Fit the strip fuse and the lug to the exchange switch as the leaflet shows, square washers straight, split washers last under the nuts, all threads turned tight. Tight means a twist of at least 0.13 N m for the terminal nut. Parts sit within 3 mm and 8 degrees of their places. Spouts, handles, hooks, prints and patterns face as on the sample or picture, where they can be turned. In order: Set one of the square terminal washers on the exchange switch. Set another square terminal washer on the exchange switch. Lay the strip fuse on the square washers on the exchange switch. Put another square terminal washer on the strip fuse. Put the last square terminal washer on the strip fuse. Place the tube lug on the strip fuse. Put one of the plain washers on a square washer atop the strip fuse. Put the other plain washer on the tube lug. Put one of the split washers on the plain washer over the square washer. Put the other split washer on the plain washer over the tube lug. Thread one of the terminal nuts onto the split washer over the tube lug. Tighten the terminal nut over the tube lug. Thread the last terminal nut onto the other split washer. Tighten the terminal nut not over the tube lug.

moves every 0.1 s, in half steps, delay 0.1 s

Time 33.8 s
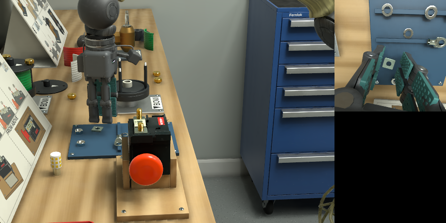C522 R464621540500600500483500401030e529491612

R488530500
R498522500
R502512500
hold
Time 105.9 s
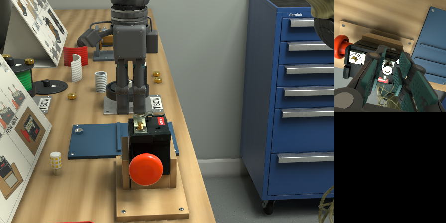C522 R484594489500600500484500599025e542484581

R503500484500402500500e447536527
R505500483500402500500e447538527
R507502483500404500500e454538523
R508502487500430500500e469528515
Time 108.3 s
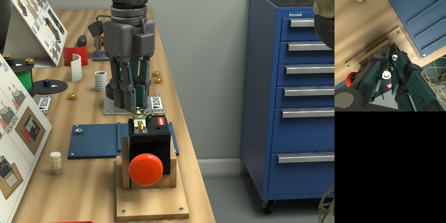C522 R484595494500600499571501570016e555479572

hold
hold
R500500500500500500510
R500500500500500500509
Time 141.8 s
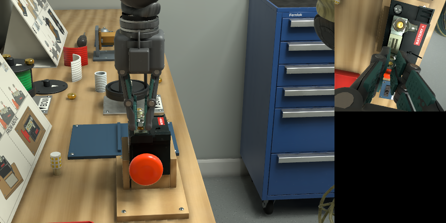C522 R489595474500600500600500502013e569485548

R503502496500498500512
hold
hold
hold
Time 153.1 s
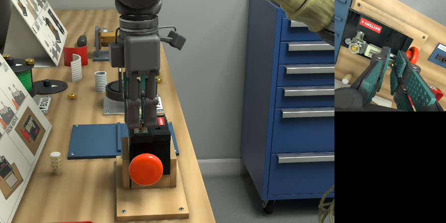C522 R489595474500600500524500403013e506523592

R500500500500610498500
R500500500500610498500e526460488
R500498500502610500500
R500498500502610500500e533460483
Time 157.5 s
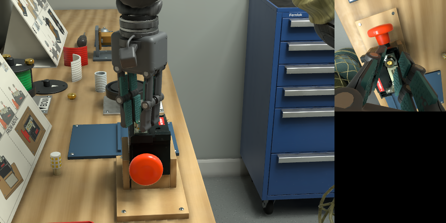C522 R489595474499600500407499538025e526499582

R502500498500384500500
R500502500500386500500
R500500500500390500500e460544520
R502498498500392500500
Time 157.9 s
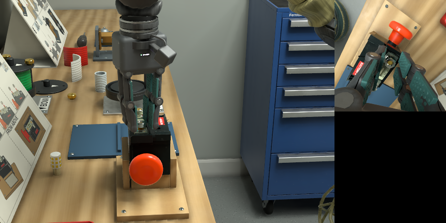C522 R489595474499600500412500453025e517508587

R500500500500392500500
R500502500500390500500e469544515
R500500500498390500500
R500502500500390500500e474542510
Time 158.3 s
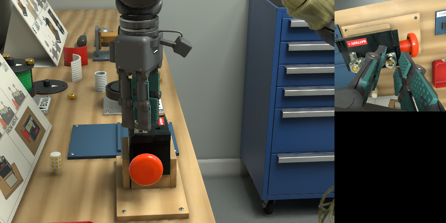C522 R490595474500600500474500403025e509517591

R502500500500392500500
R502500498500400500500
R500500498500436500500e487522504
R500500500500476500500
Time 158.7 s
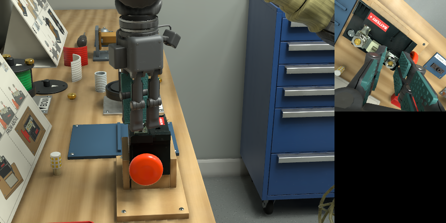C522 R489595474500600500548500412025e505525593

hold
hold
hold
hold
R500500500500500500475
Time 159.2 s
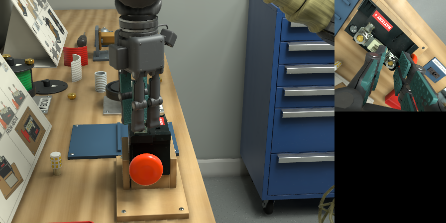C522 R489595474500600500552500415025e504526593

hold
hold
hold
hold
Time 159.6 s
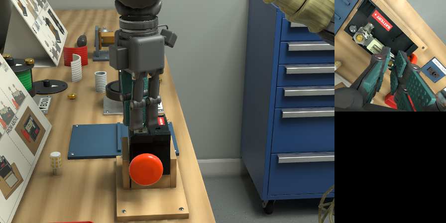C522 R489595474500600500552500415013e504526593

hold
R500500500500522500500
R500500500500562500500e511480496
R500500500500592500500
R500500500500606500500e521466493
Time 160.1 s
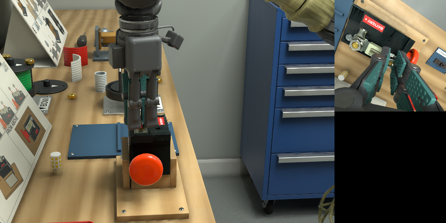C522 R489595474500600500524500403013e505524593

R500500500502610500500
R500500500502610498500e526462488
R500500500500608498500
R500500500502608500500e531460485
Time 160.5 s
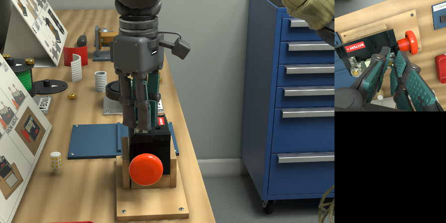C522 R489595474500600500445500417013e510516591

R500500500502610500500
R500500500502610500500e536458482
R500500500502610500500
R500500500500610498500
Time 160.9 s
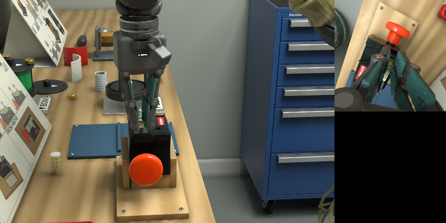C522 R489595474500600500401500485013e517507587

R500500500502614498500e545458473
R500500500502616500500
R500500500502614500500e552460466
R500500500502614500500
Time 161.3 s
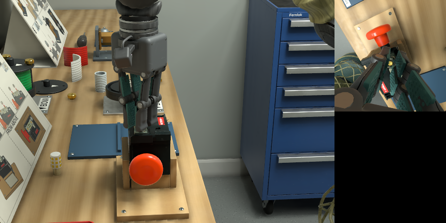C522 R489595474500600499424500565013e527498582

R500500500502614498500
R500500500502614498500e558468457
R500500500502614500500
R500500500502614500500e563474450
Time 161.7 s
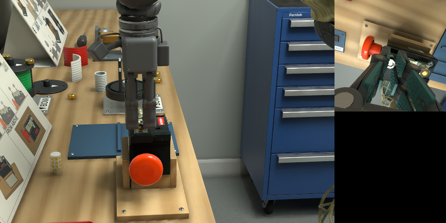C522 R489595474501600500491501600013e539490573

R500500500502614500500
R500500500502614500500
R502500500502614500500e565488442
R500500500502614498500
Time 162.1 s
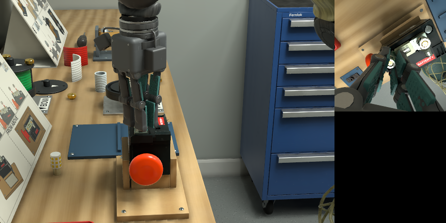C522 R489595474500600499577500564013e553485562

R500500500502612498500
R500500500502574500500
R500500500502530502500
hold
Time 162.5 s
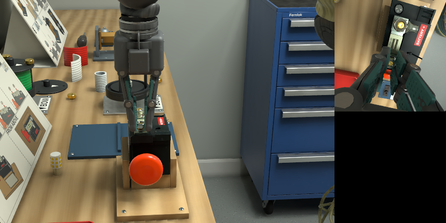C522 R489595474500600500600500504013e565484551

hold
R500500500500498500512
hold
hold
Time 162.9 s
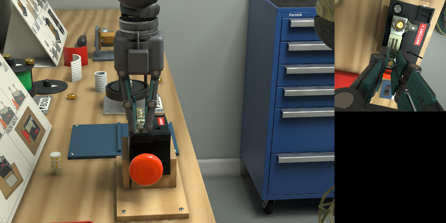C522 R489595474500600500600500502015e566484550

hold
R502500500502482500500
R502500500500438500500e462498534
R500500500500402500500
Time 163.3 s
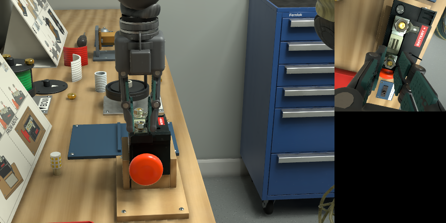C522 R490596474500600501599500514025e565484551

R498500502500388502500e433506560
R500500500500386500500
R500498498498386500500
R500500500498384500500e434520556
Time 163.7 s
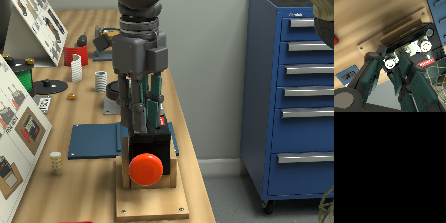C522 R489595474500600500555500584025e552485563

R502500500500386500500
R500500500500388500500e437530548
R500500498500386500500
R500500500500386500500e440538543
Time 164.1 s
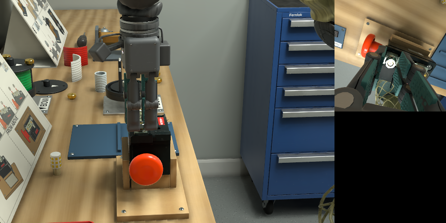C522 R489596474500600500472500596025e538491574

R502500500500386500500
R502500500500384500500
R500500500500384500500e448544534
R500500500498388500500
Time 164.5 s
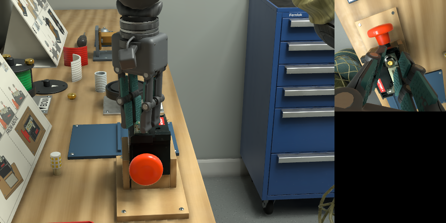C522 R490595474500600500408500539025e526499582

R500500500498390500500e455544527
R502500500500390500500
R502500498500390500500e462544518
R500500498500392500500
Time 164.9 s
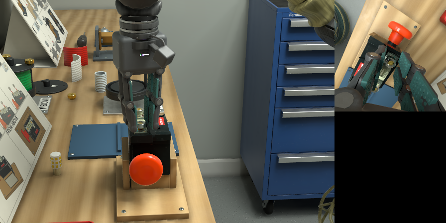C522 R490595474500600500410500457025e516508588

R500502500500392500500e469542515
R500500500500392500500
R500500500498390500500e472540511
R500500500498390500500
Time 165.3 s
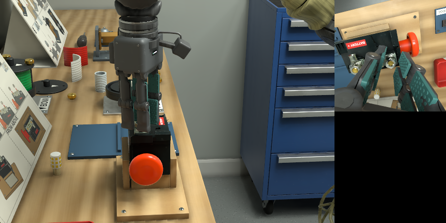C522 R489595474500600500471500404025e509517591

R500502500500394502500e476538508
R502500498500396502500
R502500498500428500500
R500500500500470500500
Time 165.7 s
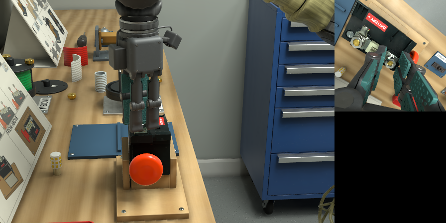C522 R489596474500600500546500411025e504525593

hold
hold
R502500500500502500475
hold
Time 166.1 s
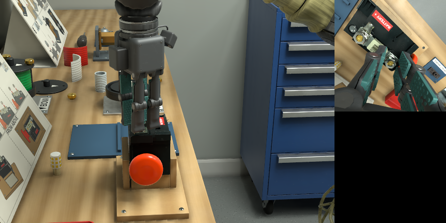C522 R489596474500600500552500414025e504526593

R500498500500500500500
R500498500
hold
R500498500500532500500e502496500
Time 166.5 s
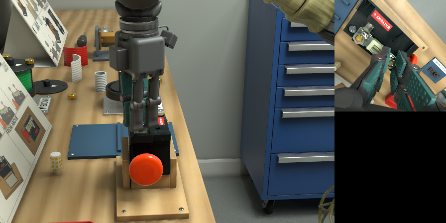C522 R489596474500600500552500414013e504526593

R500498500500574500500
R500498500500598500500e519468495
R500498500500606500500
R500498500500610498500e524462492
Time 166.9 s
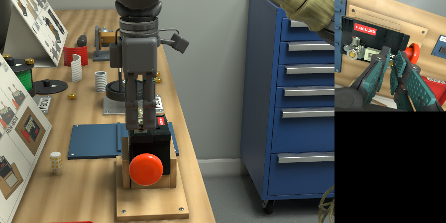C522 R489596474500600500498500400013e506523592

R502498500500610498500
R502498500502608500500e529460487
R502498500502610500500
R500498500502610498500e534460481
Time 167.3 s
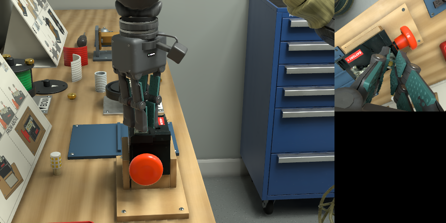C522 R489596474500600499424500435013e511514590

R500498500502608498500
R502498500502610500500e540458478
R502498500502612500500
R502498500502614500500
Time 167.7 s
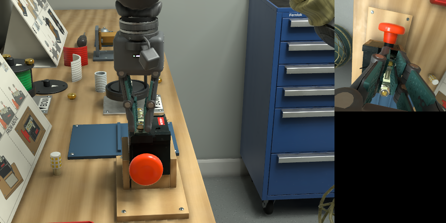C522 R489596474500600499401500512013e519505586

R502498500502616500500e548458468
R502498500502614498500
R502498500502612498500
R502498500502616500500e560462457
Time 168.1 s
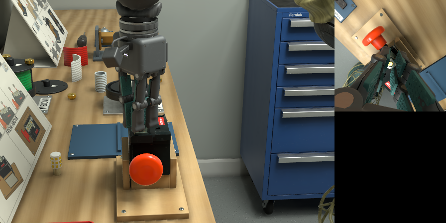C522 R489596474500600499445501584013e529496580

R502500500502614500500
R502500500502616500500
R502500500502614498500e564474448
R502500500502614498500
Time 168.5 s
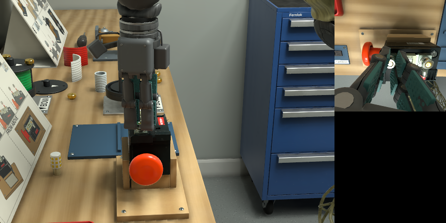C522 R489596474500600499530501596013e543488570

R502500500502614500500e564484444
R502500500502614500500
R502500500502614500500
R502500500502602500500
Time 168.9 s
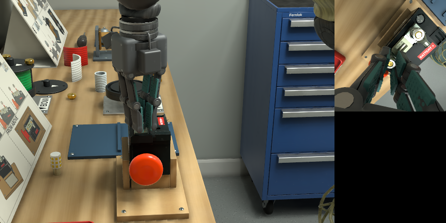C522 R489596474500600499592500540013e557484559

R502500500502562500500e534502465
R500500500502520500500
hold
hold
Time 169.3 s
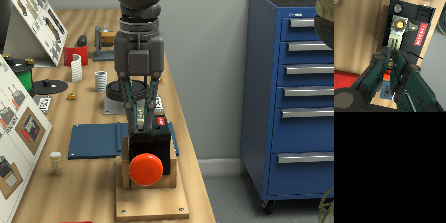C522 R489596474500600500600500501013e565484551

R502500500500498498512
hold
hold
R502500500502500500500
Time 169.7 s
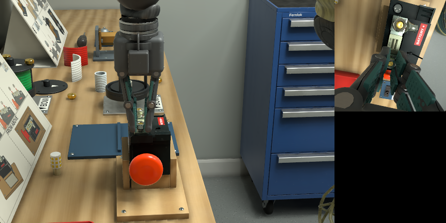C522 R489596474500600500600500502013e565484551

hold
hold
hold
hold
R500500500500488500500
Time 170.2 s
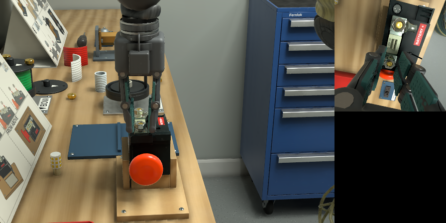C522 R489596474500600500600500502025e565484551

R500498500500446500500
R500498500500406500500
R498500502498390500500e433506560
R500502500498388500500
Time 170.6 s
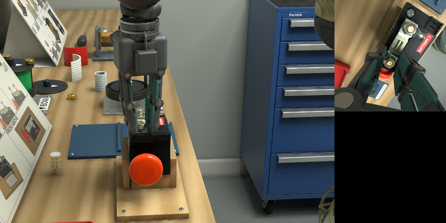C522 R490596474500600501592500540025e559484556

R500500500500386500500e431516557
R502498498500384500500
R500498500500386500500
R500500500500386500500e437530550
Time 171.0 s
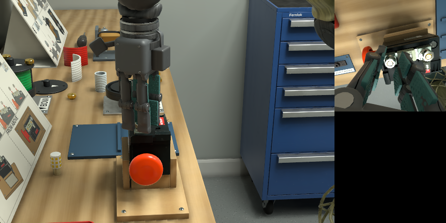C522 R490596474500600500529500596025e544488568

R500500500498386500500
R500502500498386500500
R500500500500384500500e443540539
R502498498500386500500
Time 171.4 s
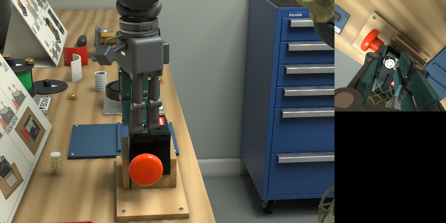C522 R489596474500600500446500584025e531495578

R500500500500388500500e450544532
R500502500500386500500
R500500500498388500500
R502500498498390500500e459542524
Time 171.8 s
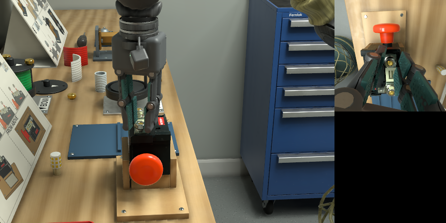C522 R489596474500600500401500513025e520504585

R502500500500392500500
R500500500500390502500e465544516
R500500498500390502500
R500502500500392500500
